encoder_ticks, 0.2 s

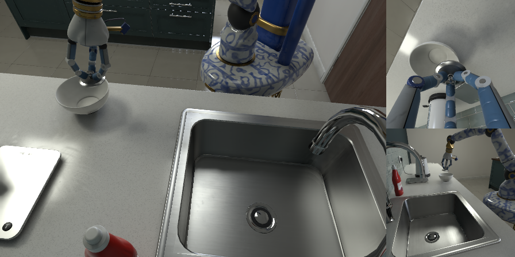R joints 0 26 -2 80 0 59 -59, 625 -15 1054, 26 -1 -97, 53 84 13, 15, tips 0 -15 146, 13 8 146, -14 8 146. Torso joints 504. Camera 754 547 1454, -42 -48 -77, -77 63 3
2049,2343,2029,2959,2053,2722,1378,15,0,-15,146,13,8,146,-14,8,146,504

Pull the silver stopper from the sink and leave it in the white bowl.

2081,2371,2021,2936,2062,2714,1361,0,0,-1,139,-6,-3,135,6,-3,135,504
